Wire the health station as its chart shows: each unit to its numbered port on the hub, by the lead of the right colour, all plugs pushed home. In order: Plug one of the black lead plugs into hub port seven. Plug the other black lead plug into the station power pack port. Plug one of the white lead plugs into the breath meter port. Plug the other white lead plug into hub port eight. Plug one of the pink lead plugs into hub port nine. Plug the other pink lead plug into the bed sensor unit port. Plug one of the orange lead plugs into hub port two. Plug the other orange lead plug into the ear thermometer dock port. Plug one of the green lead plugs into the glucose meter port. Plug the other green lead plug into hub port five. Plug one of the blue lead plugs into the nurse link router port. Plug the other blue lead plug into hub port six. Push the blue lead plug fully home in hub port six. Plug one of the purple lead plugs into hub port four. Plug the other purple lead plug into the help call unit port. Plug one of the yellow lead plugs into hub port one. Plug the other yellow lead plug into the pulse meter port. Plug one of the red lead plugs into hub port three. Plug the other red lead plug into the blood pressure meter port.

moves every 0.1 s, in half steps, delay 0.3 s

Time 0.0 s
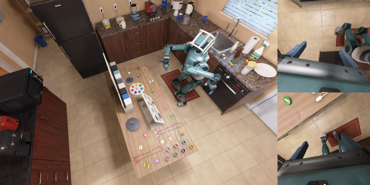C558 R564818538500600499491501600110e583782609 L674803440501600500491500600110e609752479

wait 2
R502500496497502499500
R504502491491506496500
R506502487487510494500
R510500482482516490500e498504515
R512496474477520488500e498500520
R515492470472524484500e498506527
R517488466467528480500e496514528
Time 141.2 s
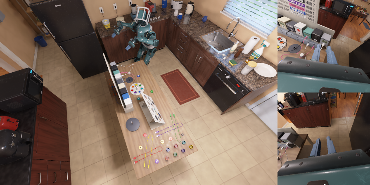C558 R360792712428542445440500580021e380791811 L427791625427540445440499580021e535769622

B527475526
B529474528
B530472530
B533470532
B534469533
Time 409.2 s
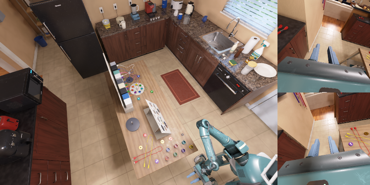C558 R568790230418543462458500591030e619766326 L614790130417542463459500591027e694812104

B560533423
B559532425
B556531427
B553530431
B550529435
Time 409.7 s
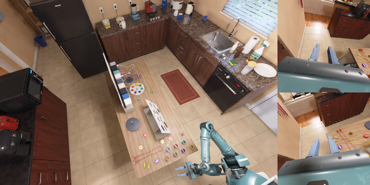C558 R548790244410543488487500599030e624766320 L562790135410542489488500599027e631812086

B546527441
B542524445
B538522451
B533520457
B528517463
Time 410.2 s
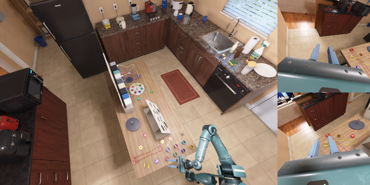C558 R535790259410543511512500599030e628766315 L520790151410542512513500599027e577812086

B523514470
B518511476
B512508483
B506504492
hold
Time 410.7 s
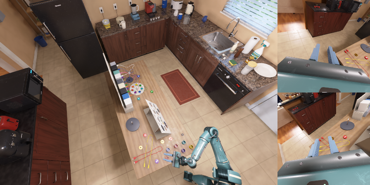C558 R529790270413543524527500596030e629766311 L499790165413542525527500596027e547812091

hold
hold
hold
hold
B501501498
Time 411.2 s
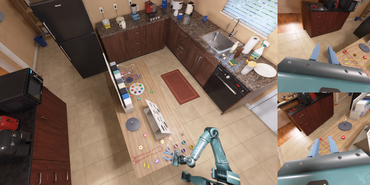C558 R529790272413543526529500596030e629766311 L496790167413542527530500596027e545812092

B502503493
B505507485
B508511475
B512514466
B515517459
B517521452
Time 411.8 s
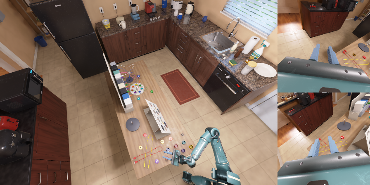C558 R530790274414543529532501595030e632766309 L494790170414542530533500594027e538812094

B519524445
B521526438
B523527434
B525529429
B527531425
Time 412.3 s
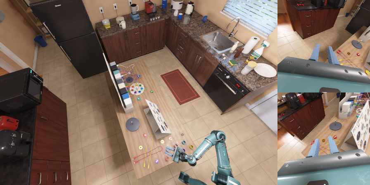C558 R536790285421543544549500587030e644766300 L482790189421542545549500587027e510812108

B528533422
B529533421
B529533420
B528533420
B528533420
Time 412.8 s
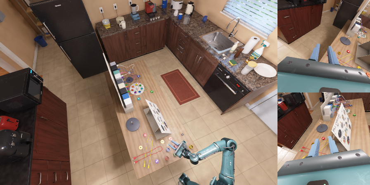C558 R550790299437543564571500570030e658766283 L471790222437542565572500570027e474812137

B527531424
B526530427
B525529430
B523527435
B521525441
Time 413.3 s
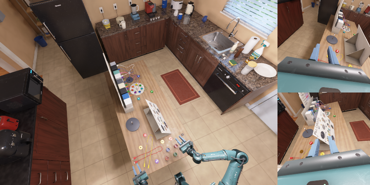C558 R568790309459543580589500545030e667766261 L470790260459542581589500545027e448812177

B518522448
B515519455
B513516462
B510513471
B507509479
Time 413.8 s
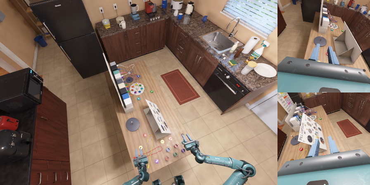C558 R583790313478543588597500524030e668766245 L476790287479542588597500523027e437812210

B504505488
hold
hold
R499500498500498500495 L504504495500508500497
R496498498 L505512490497520499497
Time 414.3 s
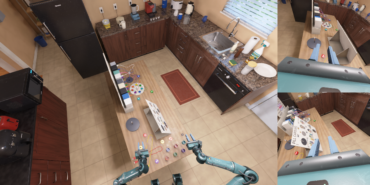C558 R589790313486543589599500515030e668766239 L481790297487542590599500515027e434812221

R492498495499496498500 L509522480496536500500
R489496493499492498500 L514528473495550499500
R488496491500490500500 L517532466493558500500
R488496491500492500500 L518534464494560501500
R488496491498492501500 L517534462494560501500
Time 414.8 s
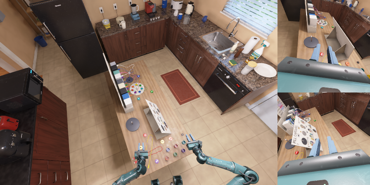C558 R588790313484543589598500518025e669766239 L483794294505545589600500494024e428814208

R488494491497490499500 L516534460495560503500
R490496492497490499500 L516532460495562503500
R490496492498492501500 L515534458495562503500
R488496491500492500500 L514534457496562505500
R486496492499492498500 L514534457497562507500
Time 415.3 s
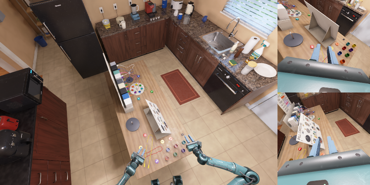C558 R585789310476544586596500527025e669766238 L487804283550551570581501441024e422811190

R488496491497492499500 L512534455497562507500
R488496491498490501500 L510536454497562507500
R488498491500490500500 L508536455498562508500
R489498493499492498500 L508536455500562507500
R488496491497492499500 L505536455500562507500
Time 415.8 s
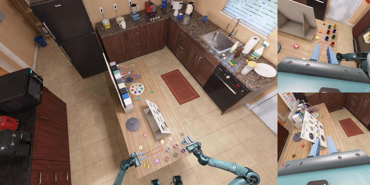C558 R582788307469546583594500535025e670766237 L491813271578556528534500406024e425818194

R488494491498490501500 L504534456501560509500
R489496490500490500500 L504536456502562508500e517502539
R490496492500492500500 L502536457502560508500e505482532
R488496491498492501500 L497534457502560508500e499468529
R488496491499490498500 L496534458504560507500e500468528
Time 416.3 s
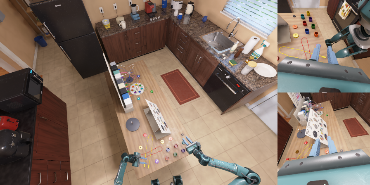C558 R578787305462547580590500543025e670766237 L492823259576562481475501403024e430822206

R488496491499490498500 L497534460506560506500e503470528
R488496491500492500500 L497536460506562506500e506474529
R489496490498492501500 L495536461506560506500e505472527
R489496490497490499500 L493536462507560503500e504464526
R488496491499490498500 L493534465507562503500e505458527
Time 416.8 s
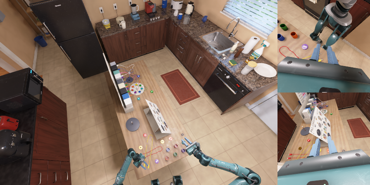C558 R575786303456547576586500550025e670766237 L492833247550567445426500433024e431814214

R488496491500490500500 L494534466507560503500e508460528
R488496491500490500500 L493538474507556500500e511474526
R487494489499490498500 L492542486507552500500e518486529
R486494488497490499500 L491550512505540501500e523488535
R483494487497488499500 L491558538504526500500e528486539
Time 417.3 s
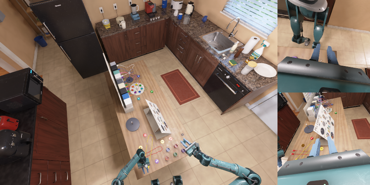C558 R572785300449548571582500558025e670766236 L490842237510572431401500485024e433805221

R482494485499486498500 L489566563502514499500e533484543
R482494485499486498500 L487568576e541482548
R487496489497490499500 L491552562503500501500e534484538
R490498492498492501500 L494534541e524486525
R495500496500496500500 L497516518e512494512
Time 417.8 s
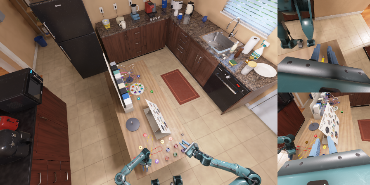C558 R567783296442550565574500567025e670764237 L487858246491573433401501514024e441801233

Le500498500
R500500500
hold
hold
hold
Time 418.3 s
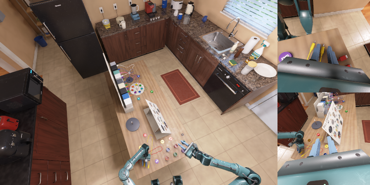C558 R565783295440551561571500570025e669764237 L486864254491574433401500513024e445799236

hold
hold
R499500503
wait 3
L500512500
L499526498500502500500
L496538498500504500500
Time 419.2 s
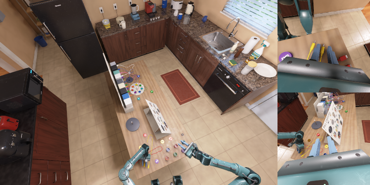C558 R565782295440551561571500570025e669764237 L486864254491574434401500513024e445799236

L497544499500506500500
L499540498
L499528498
L500518500e504502502
L500512500
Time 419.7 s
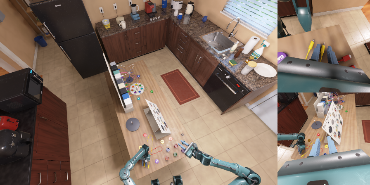C558 R565782295440551561571500570025e669764237 L485873253489574434401500517024e447805237

hold
R500502500
L500506500502500499500
hold
L501506502502500499476
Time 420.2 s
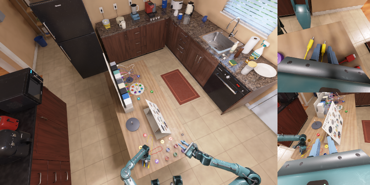C558 R565782295440551561571500570025e669764237 L485876253489574433401500517024e447805237

L501504502
L502504503
hold
hold
hold
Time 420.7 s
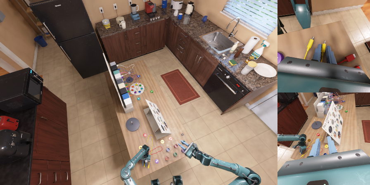C558 R565783295440551561571500570025e669764237 L485876254489574434401500517012e447805237

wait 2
L501474502
R497500499500498500500 L502444503500496500500
R489506490500492500500e499496498 L503428517498484501500
R480514482499484498500 L504424530496468500500
R470520474498476497500 L506434545495454499500e498474501
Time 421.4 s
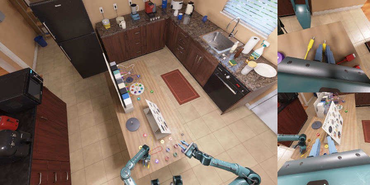C558 R565783295440551561571500570025e669764237 L485872254489574434401500516011e446802237

R462524469496472498500 L508444556492444498500e505480504
R461528467496470498500 L509448560492440498500
R463528466498468497500 L510450562495440499500
R463526466498468497500 L508450563493440497500
R463526466498470497500 L509448565495440496500
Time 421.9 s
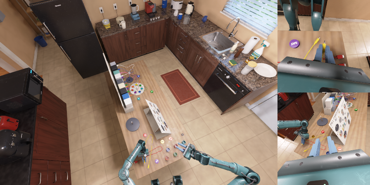C558 R558787289430553547556500583025e668764240 L487854265517571432403500477011e446797237

R463526466498470497500 L507450566495442496500e499486498
R465526465498470497500 L505448567495440496500
R465526465500470496500 L505448567496440493500
R465526465500470496500 L504450568496440493500
R465526465500468496500 L503450571496440493500e487484489
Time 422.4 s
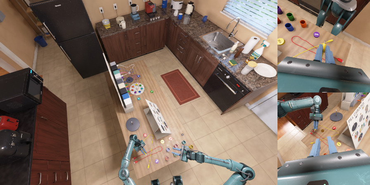C558 R548795279421557524529500596025e663767247 L489840283554567449431500427011e446794238

R466526467500468496500 L503448571499440494500e483486484
R465528465500470496500 L501448572500440493500e480498482
R466526467500470496500 L500450570499442491500e482494478
R468526466500470496500 L497450572500440493500
R468526466500470496500e462514530 L497448572501440495500
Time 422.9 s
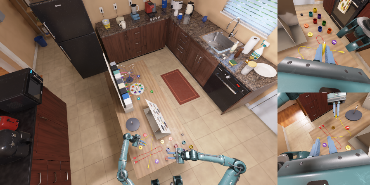C558 R538802269420560500500500600025e655772256 L490825303578562487483500401011e443792234

R468526466501470497500e457514529 L494448571503440493500
R468526466501470497500 L494448571503440493500
R469528468502470496500 L492450572503438493500
R469526468502470496500 L491450571503440493500
R469526468502470496500 L489448567506442494500e505454497
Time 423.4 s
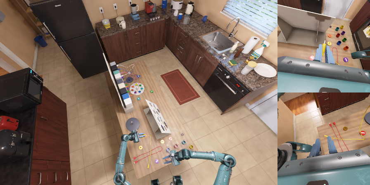C558 R529810260426564477471500596025e643777264 L489811323576556533539500408011e439786230

R468528466502468496500 L490452565505444497500e515442502
R464530461502464496500 L492458556506450499500
R461534458504462495500 L493466546504458500500
R453540454504456495500e407520517 L494476532502470499500
R451544450504450495500 L494484520502480499500
